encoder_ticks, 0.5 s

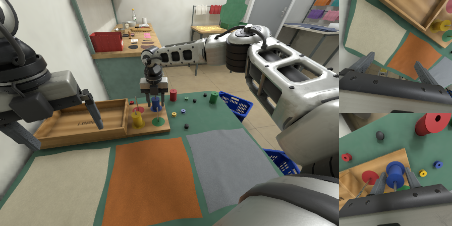R joints 99 29 -113 68 -76 76 60, 557 -203 46, 0 0 -100, -42 -91 0, 51. L joints 150 13 -136 109 -34 61 -125, 370 70 195, 0 0 -100, 0 -100 0, 110. Torso joints 330. Base. Head -28 42. Camera 114 -39 410, 66 -35 -67, -47 -88 0
3174,2381,766,2824,1188,2913,2734,51,3750,2195,501,3285,1659,2740,622,110,330,0,0,2048,1730,2527

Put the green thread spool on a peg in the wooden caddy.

3190,2383,772,2827,1194,2930,2734,47,3751,2195,501,3285,1659,2739,622,110,330,0,0,2048,1732,2528
